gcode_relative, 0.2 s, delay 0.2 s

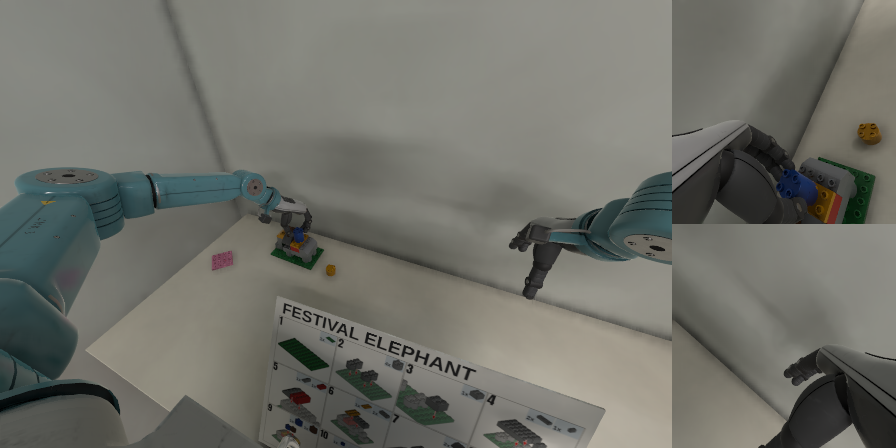R 526 -178 260, 0 0 -100, 100 0 0, 96, tips 15 -12 123, 21 106 124, 4 106 125. L 581 353 109, 0 0 -100, -86 51 0, 29, tips 15 -25 124, 24 -70 125, 6 -69 124. Base. Camera 148 34 586, 70 30 -65, 40 -92 0

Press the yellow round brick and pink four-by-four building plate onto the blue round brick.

T2 G91 G1 X0.4 Y-0.8 Z0.9 A0.0 B0.0 C0.0 S41.4
T2 M100 (index) 0.2 1.7 0.0
T2 M100 (middle) 0.0 1.2 0.0
